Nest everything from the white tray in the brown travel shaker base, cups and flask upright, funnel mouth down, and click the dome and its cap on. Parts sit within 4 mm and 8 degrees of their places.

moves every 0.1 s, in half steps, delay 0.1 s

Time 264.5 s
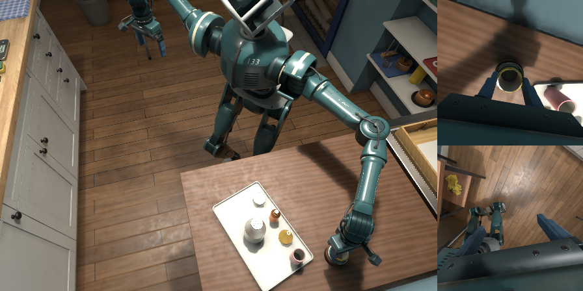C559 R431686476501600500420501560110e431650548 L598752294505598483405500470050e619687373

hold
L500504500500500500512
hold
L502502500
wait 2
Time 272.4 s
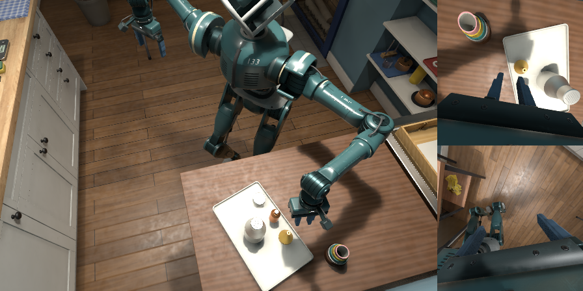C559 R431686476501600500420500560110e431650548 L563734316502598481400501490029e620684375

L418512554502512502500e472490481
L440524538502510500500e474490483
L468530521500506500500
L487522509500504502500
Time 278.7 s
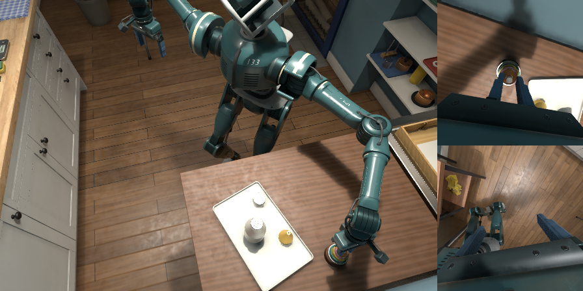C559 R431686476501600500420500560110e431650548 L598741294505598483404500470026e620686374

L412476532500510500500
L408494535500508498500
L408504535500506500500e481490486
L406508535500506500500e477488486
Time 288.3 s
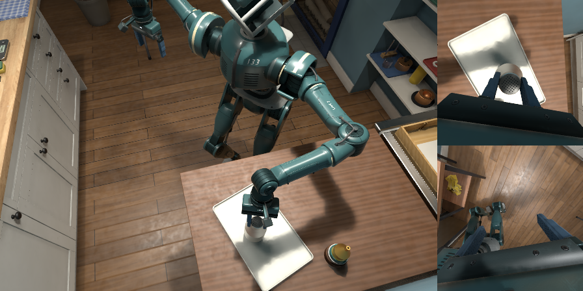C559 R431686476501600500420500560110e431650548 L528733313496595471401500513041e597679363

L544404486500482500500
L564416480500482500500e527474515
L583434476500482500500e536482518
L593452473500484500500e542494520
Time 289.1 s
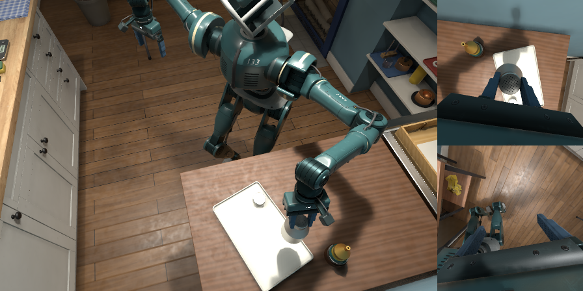C559 R431686476501600500420501560110e431650548 L559705304503596471401500488041e609674369

L603476470498486500500
L606480468500488500500
L601488470500486500500
L597498471500484498500
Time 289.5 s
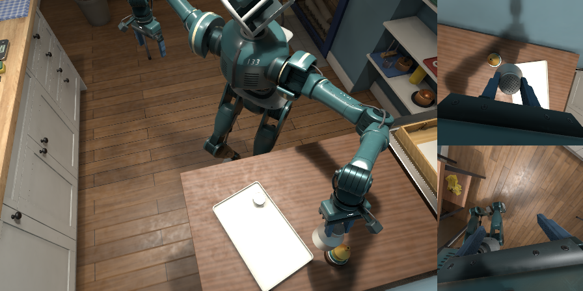C559 R431686476501600500420501560110e431650548 L582700298506596471402499479041e615675372

L570516479500488498500
L537528490498494500500
L515522495
L504506498
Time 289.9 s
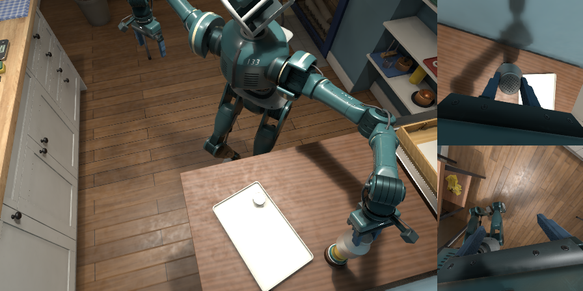C559 R431686476501600500420501560110e431650548 L598703293508596472405500470041e618677374

hold
hold
L500524502
L502552504
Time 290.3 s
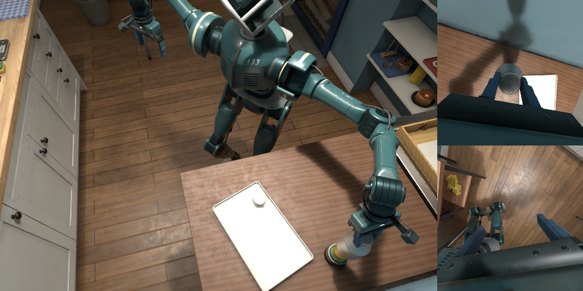C559 R431686476501600500420501560110e431650548 L598704293508595471405499470041e619678374

L504572502
L502576500
L500566500
L500552502
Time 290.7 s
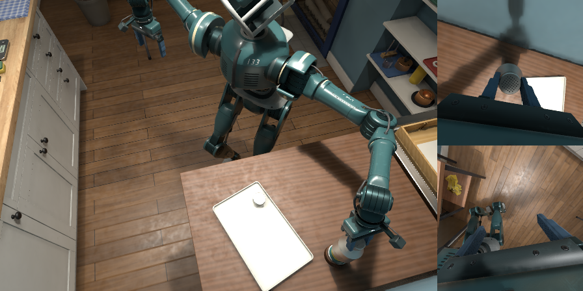C559 R431686476501600500420500560110e431650548 L599720293509595472405500470041e622682376

L500526502
L500506500
hold
hold
L500514500
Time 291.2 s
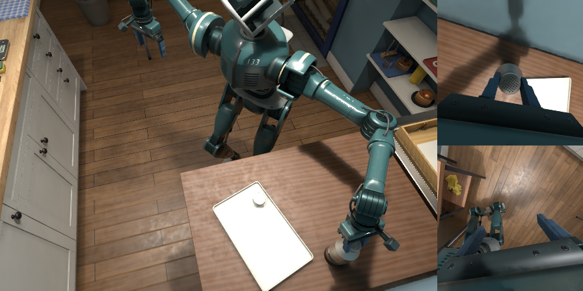C559 R431686476501600500420501560110e431650548 L599725293509595471405500470041e623684377

L500530500e500496500
L500530500e502498500
L500522500500500500500
L500522502
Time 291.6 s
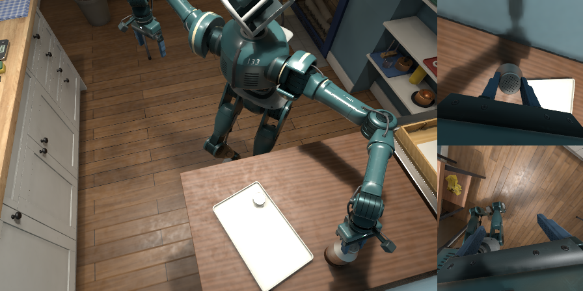C559 R431686476501600500420500560110e431650548 L599730293509595471405500470041e624684377

L500518500
L500512500
hold
hold
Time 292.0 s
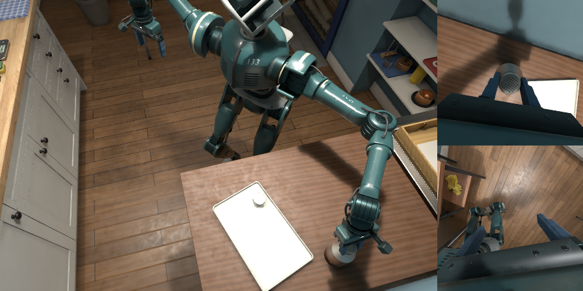C559 R431686476501600500420500560110e431650548 L599734293509595472405500470041e624685377

hold
L500510500
L500522500
L500530502502500500500
L502536500
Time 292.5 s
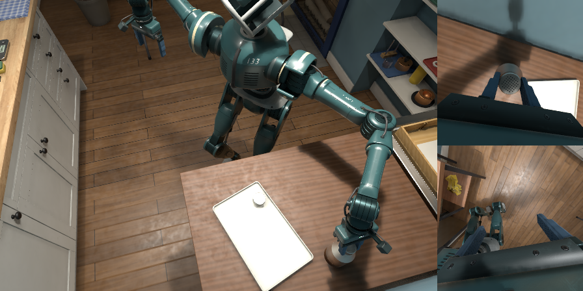C559 R431686476501600500420501560110e431650548 L599734293509595471405500470041e624685377

L504538500
hold
L502536502
L502532502
L502518502
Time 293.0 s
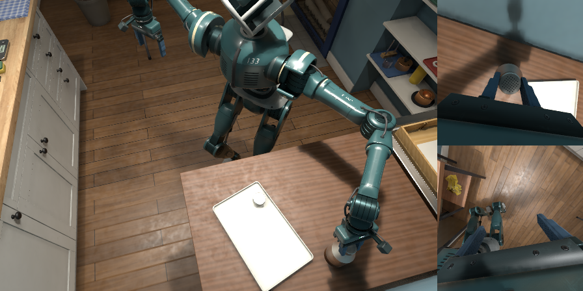C559 R431686476501600500420501560110e430650548 L599734293509595470405499470041e624685377

L500500504
L500488504
L500478502
L498476500
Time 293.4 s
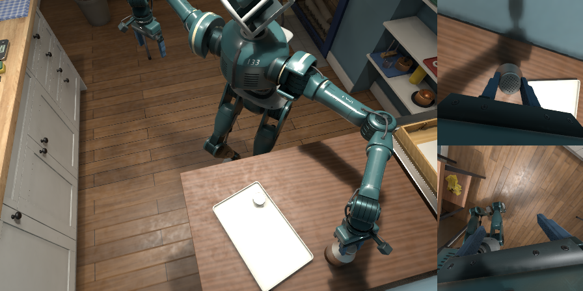C559 R431686475501600500420500560110e431650548 L599734293509596473405500470041e624685377

hold
hold
hold
hold
L500502502
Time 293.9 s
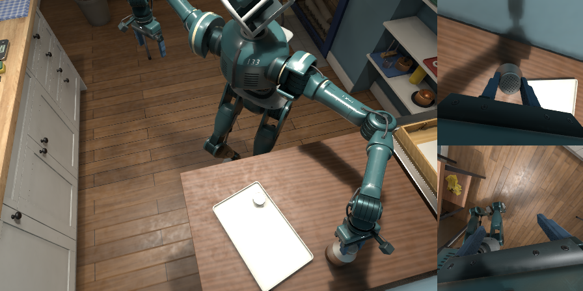C559 R431686476501600500420500560110e431650548 L599732293509596472405500470041e623685377

L500510502
L500512502
L500508502
L500504502
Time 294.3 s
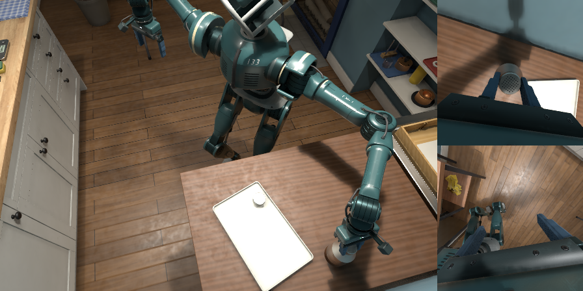C559 R431686476501600500420500560110e431650548 L599734293509596472405500470041e624685377

L500498502
hold
hold
L498502500500500500512
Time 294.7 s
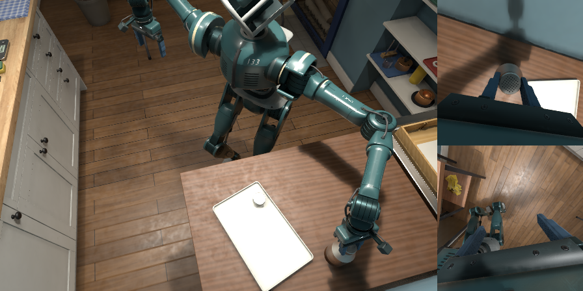C559 R431686476501600500420500560110e431650548 L599734293509596472405500470041e624685377

hold
L500502500
hold
hold
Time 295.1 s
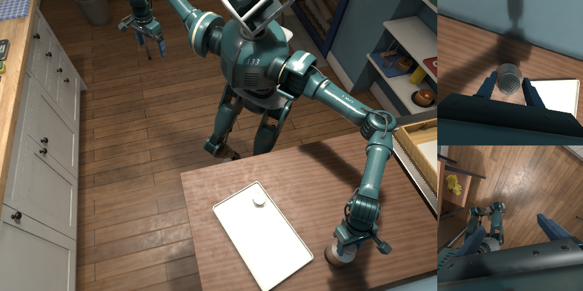C559 R431686476501600500420501560110e431650548 L599735293509596472405500470053e624685377

hold
L500472500
L493446505500504500500
L467448527500512500500
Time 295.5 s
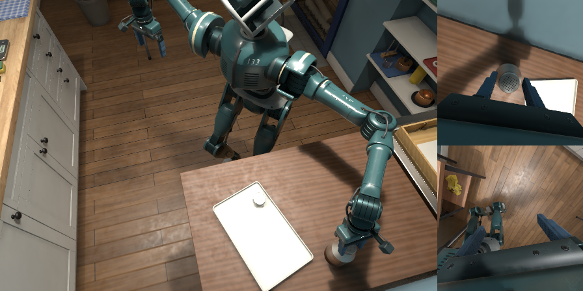C559 R431686476501600500420500560110e431650548 L599730293508596472405500470053e624685377

L439468550500518500510
L423494563500518500500
L417518568500516500500
L417532568502514500500
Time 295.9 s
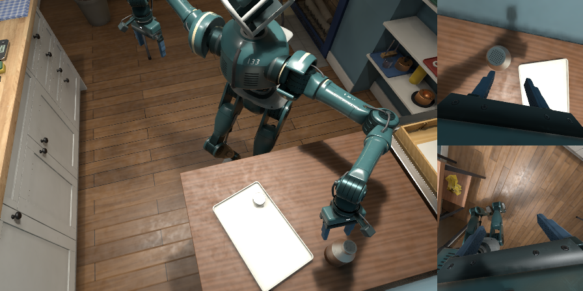C559 R431686476501600500420500560110e431650548 L585725304505595470402500482063e626685379

L417536568502514500500
L417536568502516500500
L417536570502516502500e489496493
L417536570502516502500e483490486
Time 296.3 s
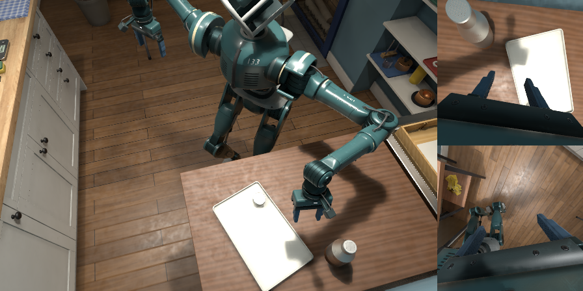C559 R431686476501600500420500560110e431650548 L567733319502595470400500494063e626686379

L415536568500516500500
L417538566500514500500
L419540568502512502500
L425546565502514502500
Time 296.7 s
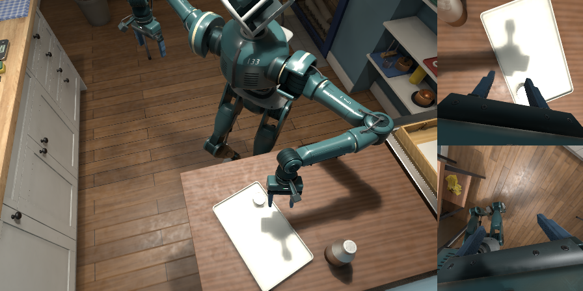C559 R431686476501600500420500560110e431650548 L548741334499595470400500505063e621684375

L430554557500516500500e449496467
L452554539500512500500e462498476
L476546522
L491526509
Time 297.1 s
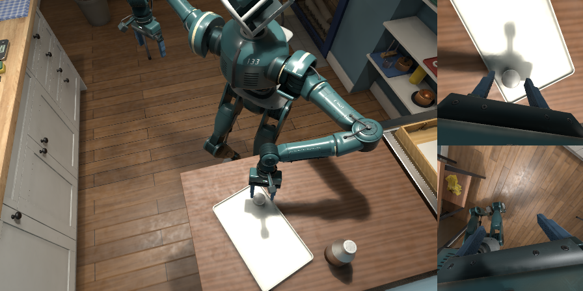C559 R431686476501600500420501560110e431650548 L535752344496595470401501514063e611684368

L498508502
hold
hold
hold
L500516498
